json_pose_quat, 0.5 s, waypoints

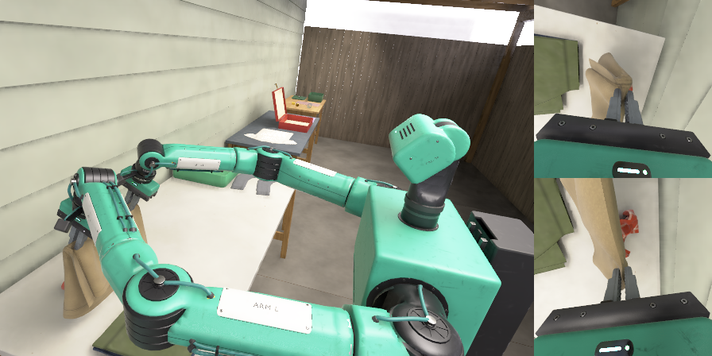R 851 -100 325, 42 -1 -91, 91 -1 42, 7. L 853 110 322, 42 -1 -91, 91 -1 42, 8. Base. Camera 252 645 845, 20 -89 -40, -96 -26 10
{"right": {"position": [0.851, -0.100, 0.325], "rotation": [0.155, 0.693, 0.688, 0.151], "gripper": 0.007}, "left": {"position": [0.853, 0.110, 0.322], "rotation": [0.153, 0.696, 0.685, 0.151], "gripper": 0.008}, "base": [0.000, 0.000, 0.000]}

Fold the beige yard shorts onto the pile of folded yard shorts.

{"right": {"position": [0.851, -0.100, 0.327], "rotation": [0.155, 0.693, 0.687, 0.152], "gripper": 0.005}, "left": {"position": [0.853, 0.109, 0.324], "rotation": [0.154, 0.696, 0.685, 0.152]}}
